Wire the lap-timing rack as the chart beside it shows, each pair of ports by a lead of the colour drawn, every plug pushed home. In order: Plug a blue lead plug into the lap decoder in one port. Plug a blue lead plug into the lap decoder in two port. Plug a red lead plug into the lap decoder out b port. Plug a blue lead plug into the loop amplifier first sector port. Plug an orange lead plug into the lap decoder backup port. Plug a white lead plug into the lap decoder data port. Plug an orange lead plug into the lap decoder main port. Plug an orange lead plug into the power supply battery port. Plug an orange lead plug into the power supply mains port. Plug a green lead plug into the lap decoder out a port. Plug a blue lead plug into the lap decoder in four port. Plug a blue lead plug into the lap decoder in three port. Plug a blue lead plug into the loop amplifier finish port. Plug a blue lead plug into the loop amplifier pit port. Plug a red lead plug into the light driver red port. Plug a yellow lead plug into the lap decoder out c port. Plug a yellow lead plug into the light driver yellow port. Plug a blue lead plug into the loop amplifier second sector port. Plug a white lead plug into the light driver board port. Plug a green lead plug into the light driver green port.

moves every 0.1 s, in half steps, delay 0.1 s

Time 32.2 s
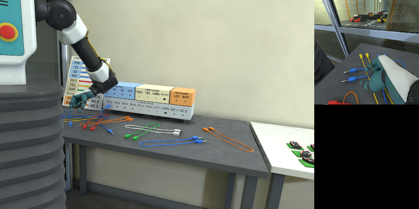C513 R396587540493578438401499510016t515525624i515569626m507543574r490541566l479539560e443536493

R492504477501472498500
hold
R502496496
hold
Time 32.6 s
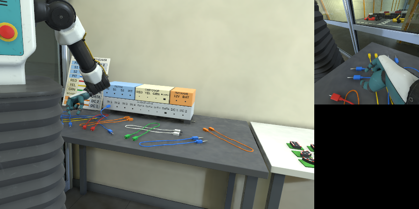C513 R395588536505578438400500492016t515525624i515569626m507543574r490541566l479539560e435539494

R499496497
R498502492
R495512479
R496522466
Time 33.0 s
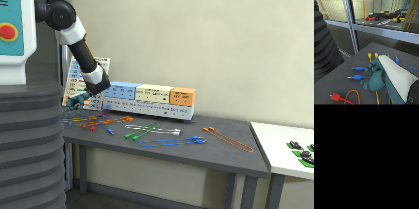C513 R395589535505578438400500492016t515525624i515569626m507543574r490541566l479539560e435539494

R496526461501498498500
R496526466
R496528473
R499528481
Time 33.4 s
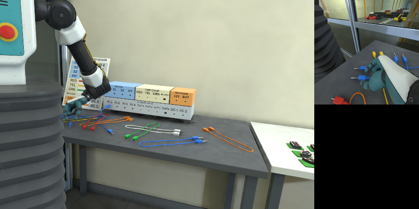C513 R394595528506579439400501491016t515525624i515569626m507543574r490541566l479539560e437542489

R498524490
R500518496
hold
hold
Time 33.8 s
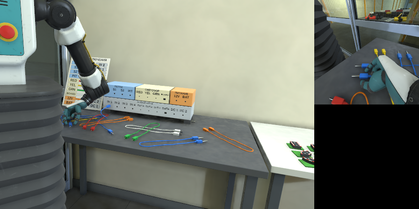C513 R394600527506578438400501491016t515525624i515569626m507543574r490541566l479539560e435544487

hold
Rt500505500i500495500
R498498499
Ri500494500
Rt499504500i500494500
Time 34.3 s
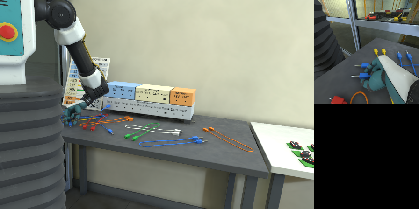C513 R394600527506579438400501491010t516529624i516565626m507543574r490541566l479539560e435544487

Rt499504500i500494500
Rt499504500i500493500
Rt499502499i500496499
Rt500508497i501490496m500500499r500500499l500500499
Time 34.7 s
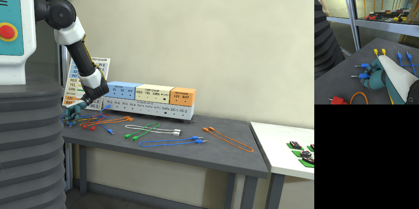C513 R394600527506579438400500491005t515531625i515560627m507543574r490541566l479539560e435544487

Rt501515495i503485494m500500497r500500497l501500497
Rt501514496i502487495
Rt500508498i501494498m500500497r500500497l501501497
Rm500500497r500500497l501500497
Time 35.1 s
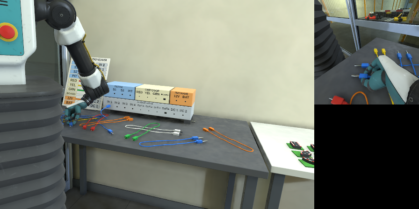C513 R394600527506579438400501491004t516532624i516558625m507543571r490541563l479539557e435544487

Rm500500497l500500498
Ri501493498m500500497r500500497l500500498
hold
Rm500500497r500501497l500501498
R499496497i501492498m500500497
R499474497t501512496i502488496
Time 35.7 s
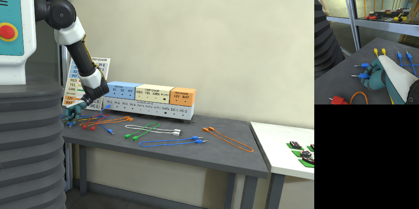C513 R394600527506579438400501491004t516532624i516559625m507544567r490541558l479540553e435544487

R501448498t501513496m500501498r499501499l500501499
R502434501i502487495
R504434502500502500500t501513496m500501498r500501499l500501499
R494430511502518501500r500501499
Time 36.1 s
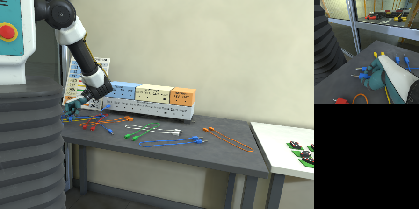C513 R394592527506579439400501491004t516532624i516559625m507545564r490542557l478541552e440542487

R482426520504538502500
R467416528504552500500t501514496i502486496
R457412534504558500500t501517495i503484494
R452412538502560501500t502520493i504480492
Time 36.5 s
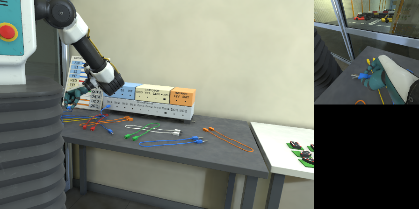C513 R390577531492580441401501514004t516533624i516559625m507545562r490543556l478542551e453536487

R456416540499560502500t502522491i504478490
R465426545496560503500t502525490i503475489
R473434547495560504500t503527489i501473487
R483446548494560506500t505527489i502473487
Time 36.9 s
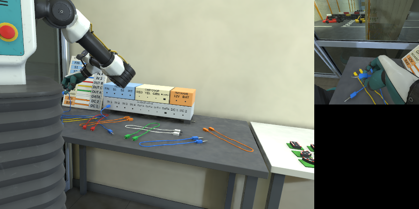C513 R381560540468580450416501554003t515534624i519558626m507545562r490543556l478542551e463527487

R492454548495560504500
R504466548498560504500
R513476548499560502500t504525490i505476489
R524490549500560500500t503528488i505474487
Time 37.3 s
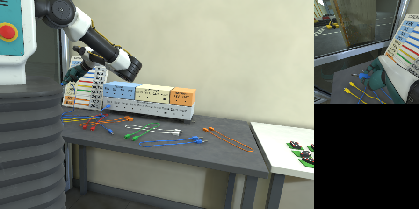C513 R379550551447578466446501584003t516533624i516558625m507545562r490543556l478542551e471520486

R533504552502560496500
R542514548503560495500
R550518543501560494500
R555520532500560496500
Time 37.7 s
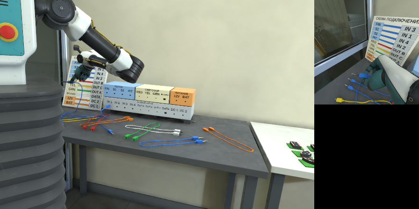C513 R386550563439579491486500599003t516533624i516558625m507545562r490543556l478542551e472522482

R559518525500562496500
R560514512501562498500
R559510500500560500500
R559502486501560503500
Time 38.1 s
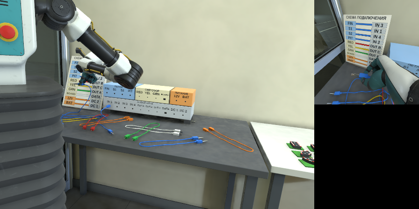C513 R398554569442580517528500596003t516533624i516558625m507545562r490543556l478542551e471527476

R558496477503562504500
R556490464506562506500
R553486456508562506500
R552480449510560507500
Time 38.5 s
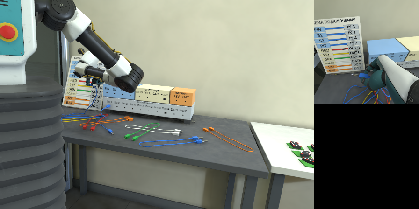C513 R409553567450578539562500579003t516533624i516558625m507545562r490543556l478542551e472530469

R547478446510558507500
R532484461507542504500
R514494482502520501500
Rt502526490i504475489
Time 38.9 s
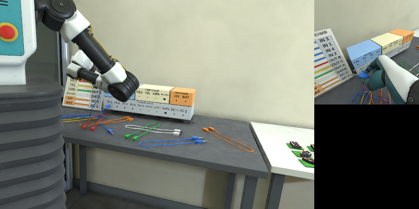C513 R420548556468571563589500546003t516533624i516558625m507545562r490543556l478542551e467538461

Rt501518494i502483493r500501499l500500499
Rt501512496i501488496
hold
R494498499t501513496
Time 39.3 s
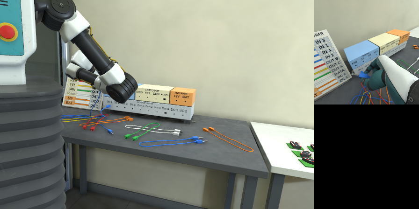C513 R421549556469571563590500544004t516533624i516558625m507545562r490543555l478542551e467538461

R493500501
hold
hold
hold
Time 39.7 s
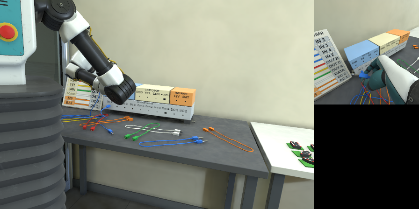C513 R420549556469571563590500544004t517533624i516559626m507545562r490544555l478542550e465540460

hold
B505505494
B515515480
B526526464
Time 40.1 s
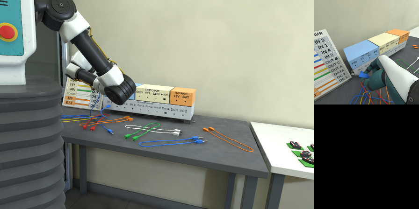C513 R422549556470571564591500543004t517533624i516559626m507545562r490544555l478542550e465540460

B533533455
B534534454
B529530461
B520520473
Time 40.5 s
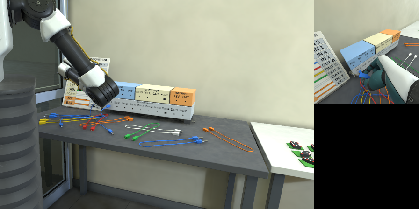C513 R418549554479571567595500531004t517533624i516559626m507545562r490544555l478542550e450541453

Rt499513496
hold
hold
hold
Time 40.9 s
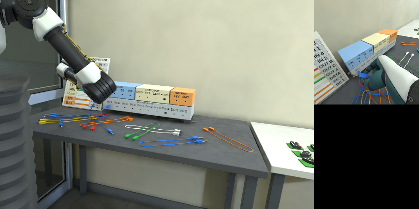C513 R419549554481571568596500528004t516533624i516559626m507545562r490544555l478542550e448538451

hold
hold
hold
hold
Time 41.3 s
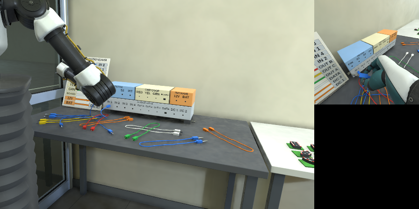C513 R419549553481571568596500528004t516533624i516559626m507545562r490544555l478542550e447540451

hold
hold
hold
R511518513500524500500
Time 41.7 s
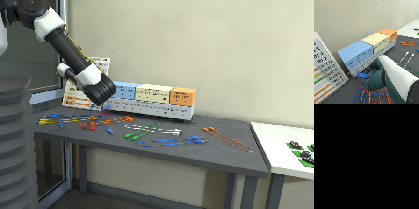C513 R419549554481571568596500528004t516533624i516559626m507545562r490544555l478542550e447540451

R526542523500548500500
R529558513496558500500t501514496i503485495
R533562497494560499500t501517494i503483493
R537562490493562501500t502520493i504480492
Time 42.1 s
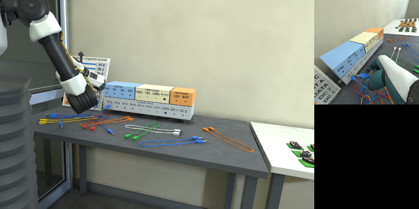C513 R425556556499572570600500501004t516533624i516559626m507545562r490544555l478542550e430550454

R538556493493556501500t502518494i503482493
R536538508489540503500t502520493i502481492
R533526527486522504500t502518494i500482493
R526532541486508504500t502520493i502481492
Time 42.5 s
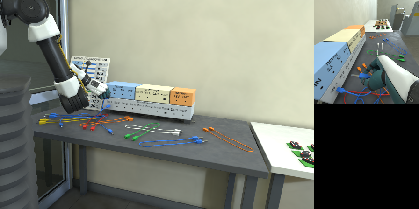C513 R434569555523576561593500464004t516533624i517558626m507545562r490544555l478542550e420553462

R520552547t502518494i503483493
R516570547496500503500t502520493i504481492
R511576542t502522492i504478491
R505550525t503525490i504476489
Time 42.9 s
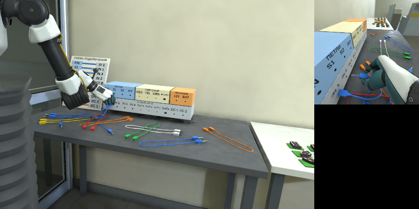C513 R440582566524581554592500460004t516533624i518558626m507545562r490544555l478542550e418551471

R500518509t503527489i502473487
hold
Rt503520493i503480492
Rt502512496i501488495
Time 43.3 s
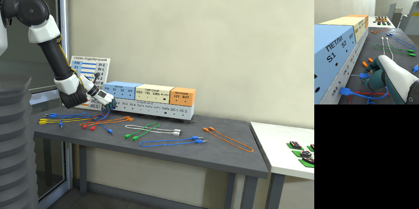C513 R440586568523581555592500460003t515533624i517558626m507545562r490544555l478542550e416551473

Ri502488496
hold
R501496498
hold
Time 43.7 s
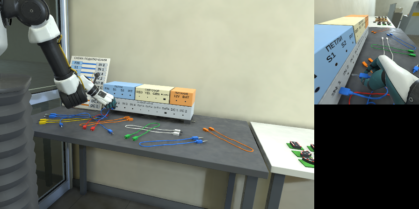C513 R440586568523581555592500460004t516533624i516559626m507545562r490544555l478542550e416551473

hold
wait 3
R503500506504498497500
R507502513506496497500
R506500514
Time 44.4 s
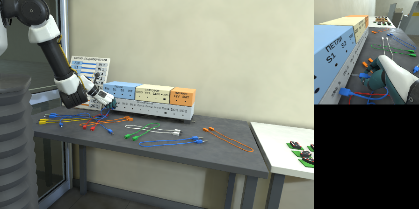C513 R441587569523580555592500461004t516533624i516559626m507545562r490544555l478542550e416551473

R503498511
R502498510
R501498507
R499496506
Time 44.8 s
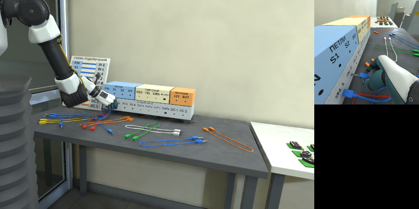C513 R442587571523579557593500462004t516533624i516559626m507545562r490544555l478542550e416550474

R496496507
hold
hold
hold
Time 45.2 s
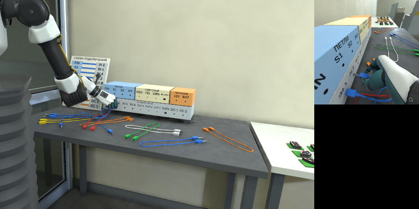C513 R442587573523579557593500462004t517533624i516559626m507545562r490544555l478542550e415550476

hold
R498496499500504500500t500513496i502485494
R497496501500506500500i503484494
R498496504500508500500t500514496
R499496506500508500500
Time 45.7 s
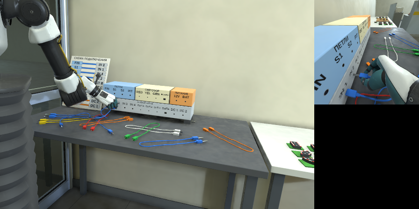C513 R442587573524579557592500461004t516533624i516559625m507545562r490544555l478542550e414549477

R500496509500508500500
R501496512500506500500
R500496513501506498500t502517494i502482493
R499496515501508498500t504521492i503479491
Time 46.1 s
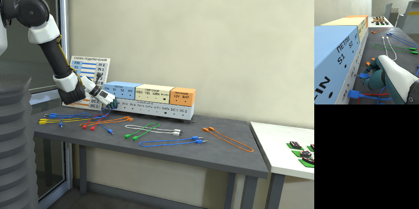C513 R442587575527579555589500455004t515533624i517559626m507545562r490544555l478542550e412548481

R500496516500508500500t505524491i504476489
R500494516502506501500t505526490i502473487
R500494516502506501500t507528488i501470485
R500496516500508500500t510530487i506469485
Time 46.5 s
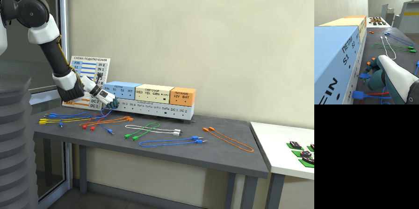C513 R443587577531579553587500451002t513534624i518558625m507545562r490544555l478542550e409547485

R499496518501508498500
R501498519503506499500t512529487i506469484
R504498522
R506496523502502501500
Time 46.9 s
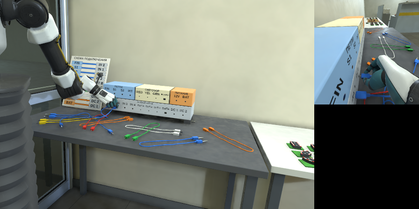C513 R443587578534579551584499445001t510536623i516560626m507545562r490544555l478542550e406544489

R503496520500504500500
R500496516500506500500t514528487
hold
hold
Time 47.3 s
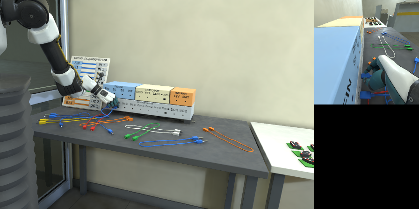C513 R444587581535579550582499443001t510537623i516560626m507545562r490544555l478542550e405542493

R502496510503500499500
hold
Rt515527488i506468484
Rt512521492i504475489
R500496504t504507498i501491497
R498496499t500499500i501501500
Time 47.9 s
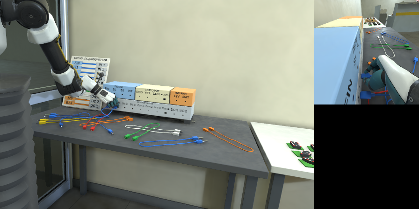C513 R444587581536579550581499442001t510536623i515560626m507545562r490544555l478542550e404542493

R499496497t501497500i501503500
Rt501495500i500504500
Rt503490501i499508499m500499505r500498504l501498502
Rt504491501i499506499m500499506r500499503l501498505
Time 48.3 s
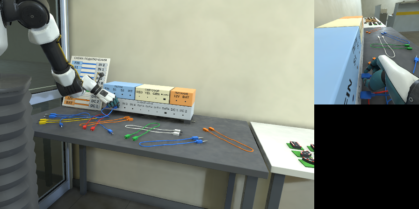C513 R444587581536579550582500442006t510533623i516564626m507545562r490544555l478542550e405543492

Rt503495501i499503500m500500506r500498506
Rt503498501m499500506r500499503l500499506
Rt503499501m499500502
Rt503499501m500500502r500500502l501500503
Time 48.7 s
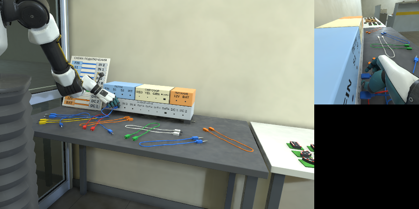C513 R444587580536579550581500442016t513526624i515569626m507544570r490541561l478539556e405543492

R496480486t504499501m500500502
R489452465500498500500m500499503r500500502
R484434449500494500500t501499500m500500502r500500502l500500501
R485430444500492500500t499500500m500500502r500500502
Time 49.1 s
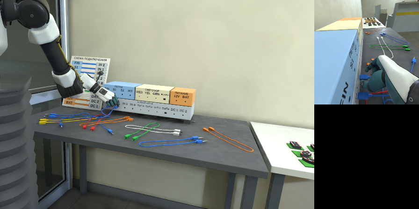C513 R442583578536579550582500443017t516525625i515569626m506543573r490541563l479539559e407545488

R482438449500492500500
R480452462500490500500r500499501
R483470477500492500500r500499501
R490486490
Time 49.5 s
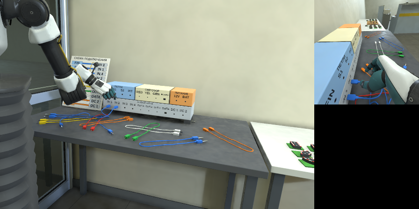C513 R439571568532579553586500448017t515525625i515569626m506543574r490541565l479539560e413549479

hold
hold
hold
B501501497
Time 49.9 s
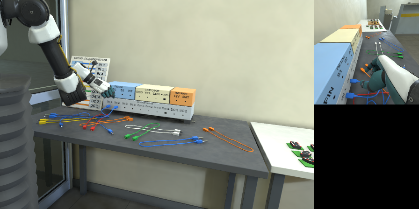C513 R437569567531579553586500449017t515525625i515569626m506543574r490540566l479539560e414549478

R499496497 B502503485
B503506469
B505510453
B507512441
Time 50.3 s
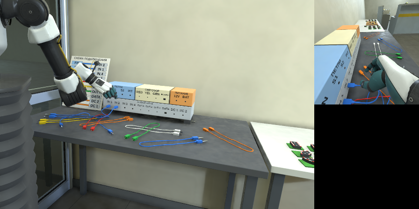C513 R443569563533579552584500446017t515525625i515569626m506543574r490540566l479539560e415549475

R496496498 B508514433
B508514432
B508513437
B507510447
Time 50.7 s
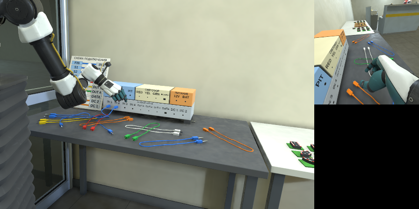C513 R458569548541579546574500433017t515525625i515569626m506543574r490540566l479539560e417549464

B505507461
B502504478
hold
hold
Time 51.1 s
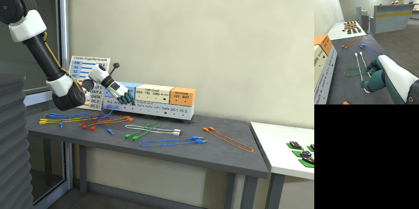C513 R470569532547579539564500423017t515525625i515569626m506543574r490540566l479539560e418549457

hold
hold
R482514520500494500500
R471534541500488500500
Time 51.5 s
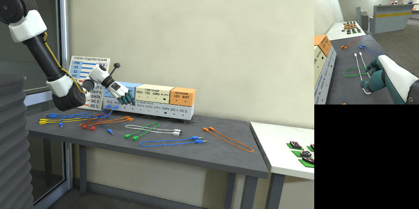C513 R471569532547579539564500423017t515525625i515569626m506543574r490540566l479539560e418549457

R467544548500484500500
R471542546501486498500
R475542543501486498500
R475540543500486500500
